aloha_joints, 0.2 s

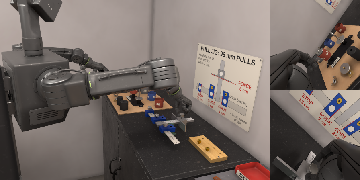R joints 101 30 -119 83 64 -60 84, 648 -173 92, -1 -1 -100, 95 -31 -1, 11, tips 13 23 105, 13 55 106, 5 37 62, -8 34 56, -18 33 50. L joints 99 90 -104 118 61 -37 18, 513 380 160, 32 12 -94, -90 36 -26, 53, tips 12 -6 104, 20 -72 105, 5 -72 106, -8 -34 56, -18 -33 50. Torso joints 769. Base. Camera -132 -866 561, 55 77 -33, 81 -58 2
[1.733, 1.564, -1.811, 2.059, 1.065, -0.647, 0.315, 0.66, 0.012, -0.006, 0.104, 0.020, -0.072, 0.105, 0.005, -0.072, 0.106, -0.008, -0.034, 0.056, -0.018, -0.033, 0.050, 1.766, 0.517, -2.068, 1.443, 1.114, -1.038, 1.459, 0.13, 0.013, 0.023, 0.105, 0.013, 0.055, 0.106, 0.005, 0.037, 0.062, -0.008, 0.034, 0.056, -0.018, 0.033, 0.050, 0.769, 0.000, 0.000, 0.000]

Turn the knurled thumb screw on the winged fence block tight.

[1.733, 1.564, -1.811, 2.059, 1.065, -0.648, 0.315, 0.66, 0.012, -0.006, 0.104, 0.020, -0.072, 0.105, 0.005, -0.072, 0.106, -0.008, -0.034, 0.056, -0.018, -0.033, 0.050, 1.766, 0.517, -2.068, 1.443, 1.114, -1.038, 1.459, 0.11, 0.013, 0.024, 0.104, 0.013, 0.052, 0.105, 0.005, 0.037, 0.063, -0.008, 0.034, 0.055, -0.018, 0.033, 0.050, 0.769, 0.000, 0.000, 0.000]
